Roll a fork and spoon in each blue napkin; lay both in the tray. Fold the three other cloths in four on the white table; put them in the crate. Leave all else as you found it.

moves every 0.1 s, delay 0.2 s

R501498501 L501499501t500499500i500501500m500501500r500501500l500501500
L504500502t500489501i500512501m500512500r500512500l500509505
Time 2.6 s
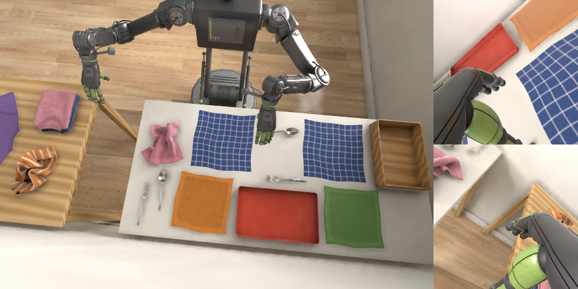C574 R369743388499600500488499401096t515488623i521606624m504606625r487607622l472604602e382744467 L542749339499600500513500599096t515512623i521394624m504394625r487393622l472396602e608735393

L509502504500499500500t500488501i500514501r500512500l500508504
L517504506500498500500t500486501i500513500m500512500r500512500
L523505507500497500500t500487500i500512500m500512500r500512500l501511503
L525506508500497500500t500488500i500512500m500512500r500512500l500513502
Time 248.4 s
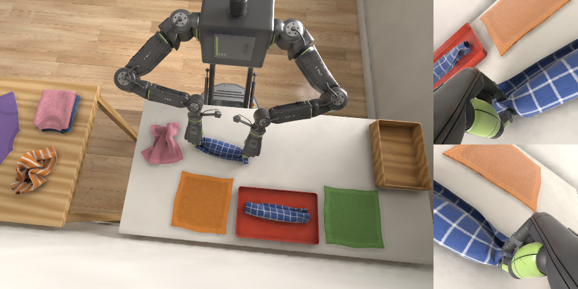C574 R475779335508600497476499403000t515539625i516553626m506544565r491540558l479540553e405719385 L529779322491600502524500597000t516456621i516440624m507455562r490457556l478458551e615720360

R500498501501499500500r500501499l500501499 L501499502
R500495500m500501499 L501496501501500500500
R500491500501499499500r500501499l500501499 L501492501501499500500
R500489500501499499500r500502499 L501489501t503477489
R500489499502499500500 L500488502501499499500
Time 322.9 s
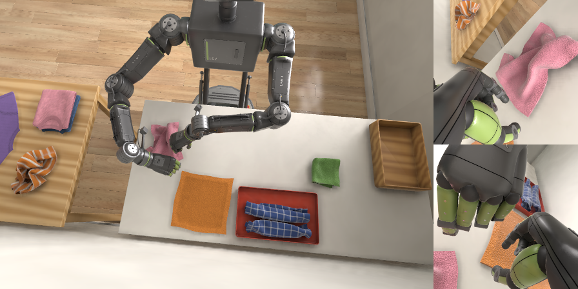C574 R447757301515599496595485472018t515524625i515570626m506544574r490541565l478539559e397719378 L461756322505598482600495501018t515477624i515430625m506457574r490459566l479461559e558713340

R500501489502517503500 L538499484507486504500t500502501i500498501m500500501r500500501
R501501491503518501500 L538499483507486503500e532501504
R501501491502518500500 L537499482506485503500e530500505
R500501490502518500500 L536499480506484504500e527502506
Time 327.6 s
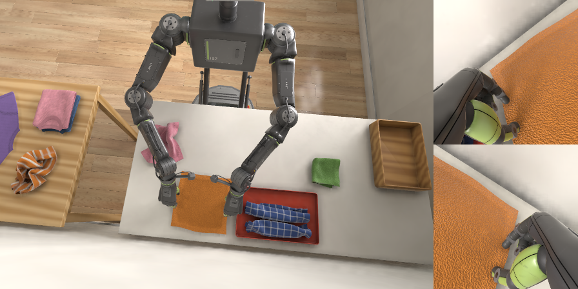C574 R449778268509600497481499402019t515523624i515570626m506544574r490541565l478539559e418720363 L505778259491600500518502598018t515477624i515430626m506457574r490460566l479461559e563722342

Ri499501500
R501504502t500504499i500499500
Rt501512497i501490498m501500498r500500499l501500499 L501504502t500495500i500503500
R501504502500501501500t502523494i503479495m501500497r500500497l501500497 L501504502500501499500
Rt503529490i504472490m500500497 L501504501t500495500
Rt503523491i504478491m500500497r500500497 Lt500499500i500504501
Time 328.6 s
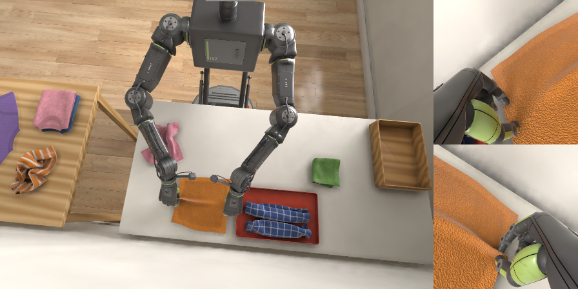C574 R449779268509600497480499402000t518540621i522556622m506544570r490541561l479540556e418720363 L505778259492600501519501598015t515475625i515433626m506457574r490460566l479461559e563722342

Rm500500497r500501497l500500498 Li501507500
Rt504522490i504478490m500500497l500501498 Li501508500
Rt504523490i504477489m500500497r500501498l500501498 Li501508499
Rm500501498 Li501510498
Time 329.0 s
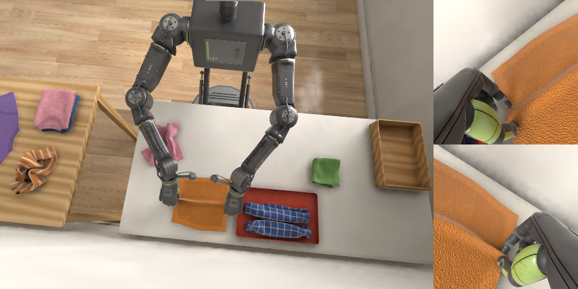C574 R450779268509600497481499402000t514540621i517556623m507544566r490541558l479540553e418720362 L505778259491600500519501598012t515475625i516440626m506457574r490460566l479461559e563722342

Rr500501499l500501499 Li501509498
R499504502t504524490
Lt500497499i500502499
Rt504524489i504476488 L501505501t501483496i502512495m500500498r500500498l500500499
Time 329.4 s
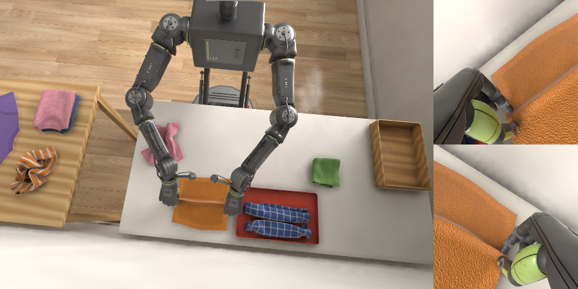C574 R449779268509600497481499402000t514540621i517556623m507545563r490542556l478542551e418720362 L505778259491600500519501598007t515475625i517449625m506457574r490460566l479461559e563722342

Lt502471491i504523488m500500497r500500497l500500497
R499504501i504475488 L500504501t503465487i506528483m500500497r500500497l501500497
Lm500500497r500500497
Rt504524489 Lt503467487i506528482m500500497r500500497l501499498
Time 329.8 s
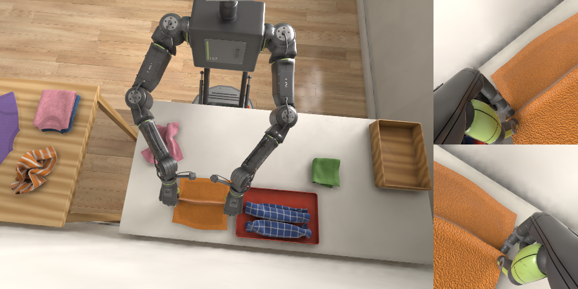C574 R449778268509600497481499402000t514541622i517557623m507545563r490543556l478542551e418720362 L505778259491600500519501598000t516470624i518455624m506457572r490460564l478460557e563722342

L501504501i506529482m500500497r500500497l500500498
Rt504525488 Lt503467486m500500497r500500497l500500498
Ri504475487 Lt503467486m500500497r500500497l500500498
R499502502 L501502501m500500497l500499498
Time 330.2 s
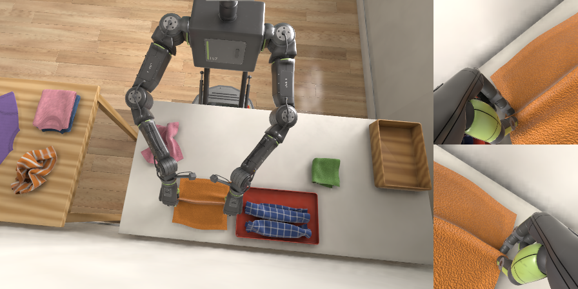C574 R449778268509600497481499402000t515540622i517557624m507545563r490543556l478542551e418720362 L505778259492600500519501598000t516468624i517454624m506457569r490460561l479460555e563722342

R499497502501499501500 L501497501m500500497r500499498l500499498
R499490501 L501490500499499500500
R499482501 L502482501m500499498r499499498l500499499
R500476502499499500500 L502476502t503467486r499499499l500499499
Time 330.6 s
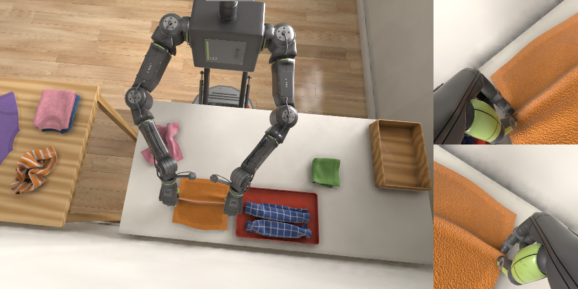C574 R449778268508600498481499402000t514540622i517557624m507545563r490543556l478542551e418720362 L505778259492600501519501598000t515468624i518454624m506457565r490460558l479459552e563722342

R500474503 L502474503500499501500m500499499
R500475502500499500500 L501475503499499501500r500498499
R500476502499499500500 L502477503499499500500
R502477503498498501500 L503477503498498500500
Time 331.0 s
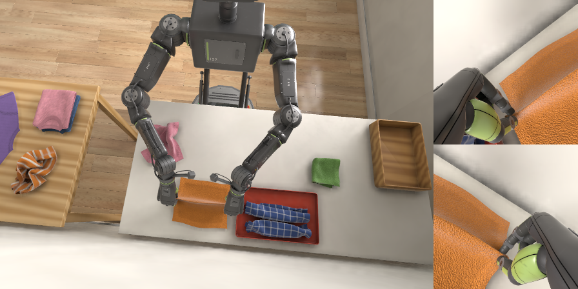C574 R449770268508600498482499402000t514540622i517557624m507545563r490543556l478542551e416716363 L505770259491600500518502598000t515467624i518453624m506456563r490458557l478458551e566719341

R502478504498499501500 L502477504
R502476503498499500500e496488501 L502477505498499500500e506489499
R502476504498499500500 L502476504497499500500e507489500
R503477505497499500500 L504477505497499500500e508491500
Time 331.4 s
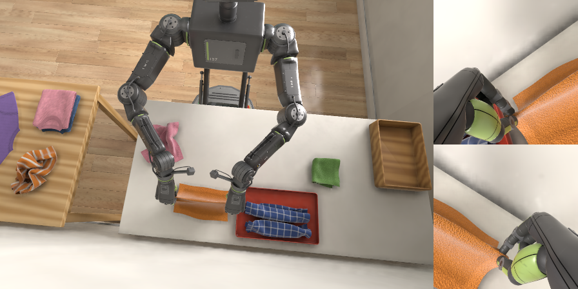C574 R450760269507600496484497401000t514540622i517557624m507545563r490543556l478542551e413712363 L506760260491600497516504599000t515467624i518453624m506455563r490457556l478458551e569715340

R505479507497498500500 L506479507498499501500e511493501
R508481509497498501500 L509481510497499501500e516494502
R512485513496499501500 L512486513496499501500
R515490516495500501500 L515490516495499500500
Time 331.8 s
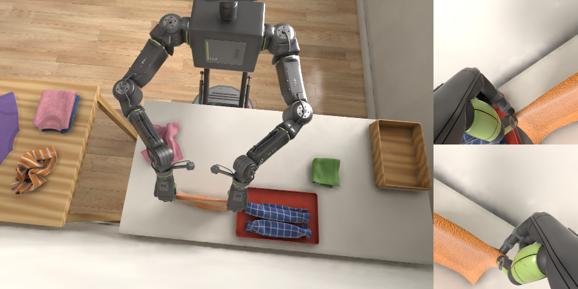C574 R451751270507599492486493401000t515540622i517557624m507545563r490543556l478542551e410708365 L507751261490599493514508599000t515467624i517453624m506455563r490457556l478458551e574711340

R516493516495500500500 L516493517495499500500
R517495516495499500500 L517495517495500501500
R517496516495499501500 L517496516495500501500
R516496517495499501500 L516497517495500500500
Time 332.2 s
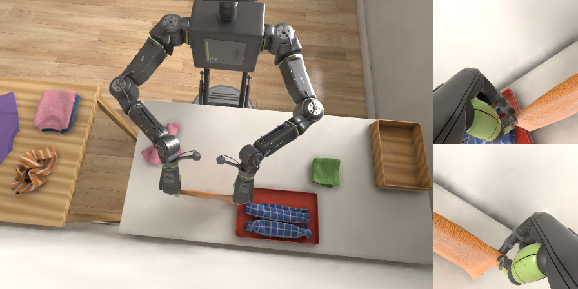C574 R457746276506599485487486402000t515540622i517557624m507545563r490543556l478542551e408707366 L513746267490598486512515598000t515467624i517453624m506455563r490457556l478458551e585711343

R515497518495499500500 L515497518495500500500
R513499519495500500500 L513499519495500501500
R512501521495500501500e496501503 L512501520495500501500
R510503521495500501500i504474487 L510502521495500500500
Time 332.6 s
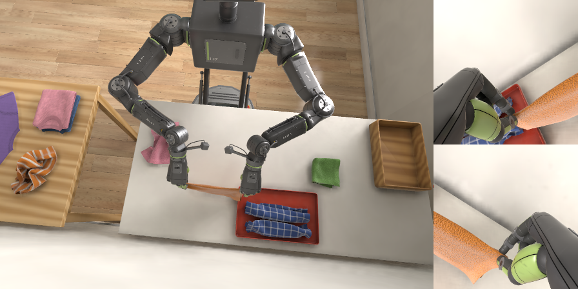C574 R464745282506597477489478403000t515541622i517557624m507545563r490543556l478542551e406708368 L520745273489597478512523597000t515467624i517453624m506455563r490457556l478458551e596713347

R508503522494500500500 L508504522495500500500
R506504520495500500500 L505505520495500501500
R504503516497500500500 L504503516496500501500e510503508
R502502509498500500500 L502501510498500500500e506499504
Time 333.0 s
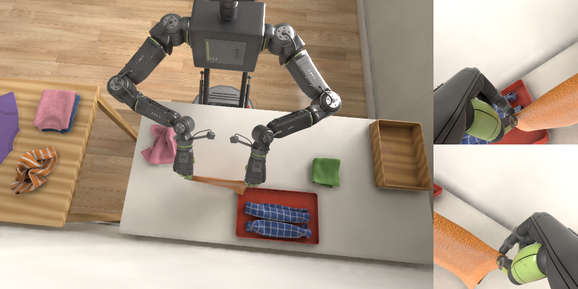C574 R469746290505595469489470405000t515541622i517557624m507545563r490543556l478542551e404710370 L525746282488595471512531594000t515467624i517453624m506455563r490457556l478458551e604715353

R501501504t504525488
hold
hold
hold
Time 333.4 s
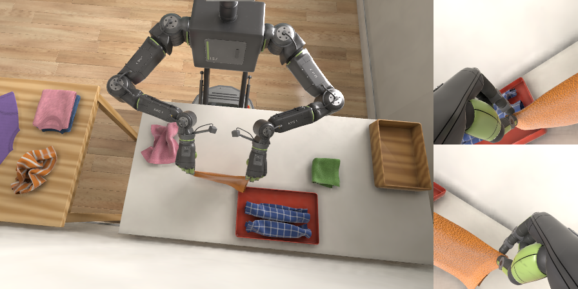C574 R470748294504594466488467406000t515541622i517557624m507545563r490543556l478542551e403712371 L526748286487594467511534593000t515467624i517453624m506455563r490457556l478458551e607716355

hold
hold
L500499501
hold
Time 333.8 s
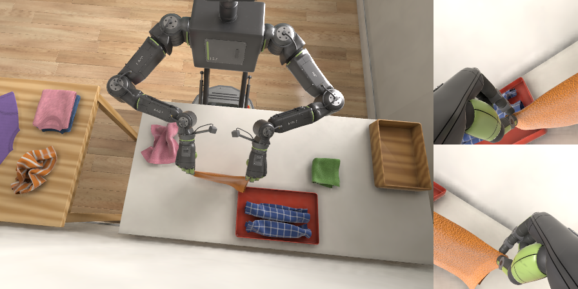C574 R470748294504594466488467406000t515541622i517557624m507545563r490543556l478542551e403712371 L526748286487594467511534593000t515467624i517453624m506455563r490457556l478458551e607716355

hold
hold
hold
hold
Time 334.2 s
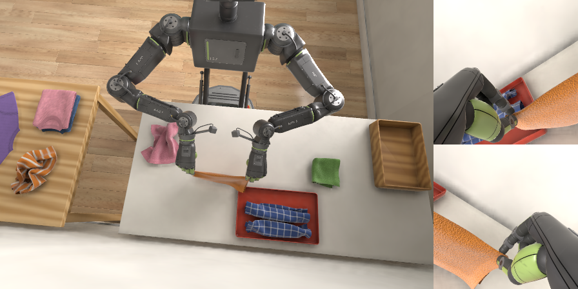C574 R470748294504594466488467406000t515541622i517557624m507545563r490543556l478542551e403712371 L526748286487594467511534593000t515467624i517453624m506455563r490457556l478458551e607716355

hold
hold
hold
R500501504499499500500 L500501504498500500500
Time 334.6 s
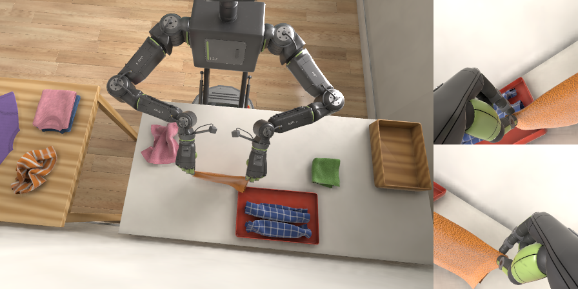C574 R470748294504594466488467406000t515541622i517557624m507545563r490543556l478542551e403712371 L526748286487594467511534593000t515467624i517453624m506455563r490457556l478458551e607716355

R500503507498499501500 L500503507497500500500
R500506511496500501500 L501506511497500500500
R501507513495500500500 L501507513496500500500
R500509514495500500500 L501508514495500500500
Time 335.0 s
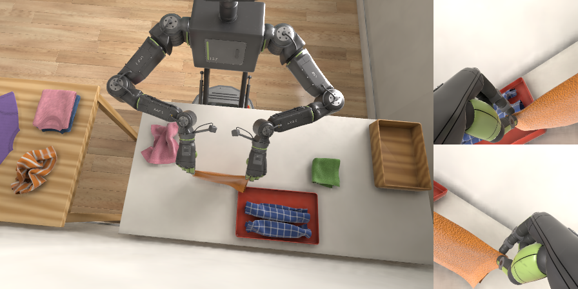C574 R470748296504594465489466407000t515541622i517557624m507545563r490543556l478542551e402712371 L526749287487593465511536593000t515467624i517453624m506455563r490457556l478458551e608717356

R500508514495500501500 L501508514495500501500
R501509514495500501500 L501509513496500501500
R501509513496500500500 L501509513496500500500
R501510513496500500500i504473486e498507504 L501509513496500500500
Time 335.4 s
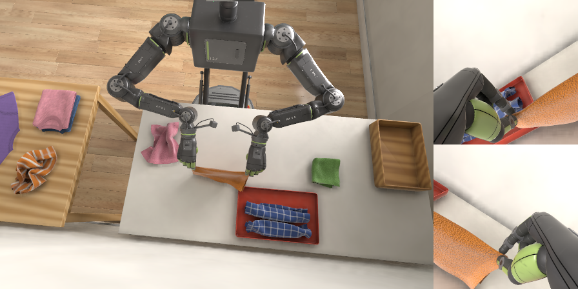C574 R471752301503590457490458410000t515541622i517557624m507545563r490543556l478542551e400718374 L527753293486590459511543590000t515467624i517453624m506455563r490457556l478458551e611722359

R500509512496500500500 L500509512496500500500t504468486
R501510512496500501500 L500510512496500500500
R501510512496500501500 L501510512496500501500
R501510513496500500500 L501510512496500501500
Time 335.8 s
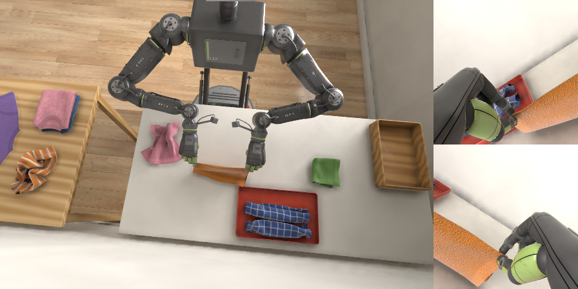C574 R471756306503588453490453412000t515541622i517557624m507545563r490543556l478542551e400720376 L528756297486588454511547587000t515466624i517453624m506455563r490457556l478458551e612725361

R500510512496500500500 L501510512496500500500
R501510512497500500500 L501510512497500500500
R501510512498500500500 L501510512498500500500e502505505
R501510512498500500500 L501510512498500500500e502505505
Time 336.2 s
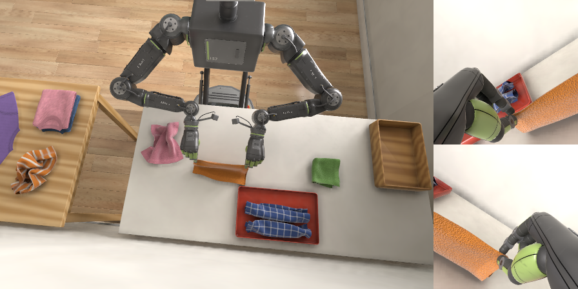C574 R472761310502585447490448415000t514541622i517557624m507545563r490543556l478542551e399725378 L528761301485585449510552585000t515466624i517453624m506455563r490457556l478458551e613729365

R500510512498500501500 L501510511497500500500e502506505
R501511512498500501500 L501511512
R501511511498500500500 L501510512498500500500
R501510511498500500500e501506503 L500509511498500500500
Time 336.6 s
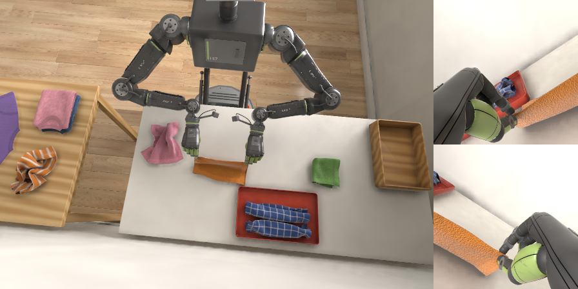C574 R472766316502583445491445417000t514541622i517558624m507545563r490543556l478542551e399730380 L529767306485583446510556583000t515466624i517453624m506455563r490457556l478458551e614732368

R500510512498500500500e501506503 L500510511498500500500
R501510511 L501511511
R501511511 L501510511
R501510511 L501510511
